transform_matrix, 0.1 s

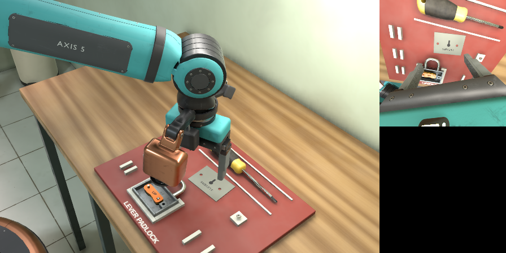R 522 -447 81, 0 0 -100, 28 -96 0, 96. Camera 117 -820 641, 55 53 -64, 69 -72 0
matrix: 0.960 0.279 -0.003 0.522 0.279 -0.960 0.000 -0.447 -0.003 0.000 -1.000 0.081; gripper: 0.096

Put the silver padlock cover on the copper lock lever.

matrix: 1.000 -0.031 -0.004 0.549 -0.031 -1.000 0.002 -0.463 -0.004 -0.001 -1.000 0.068
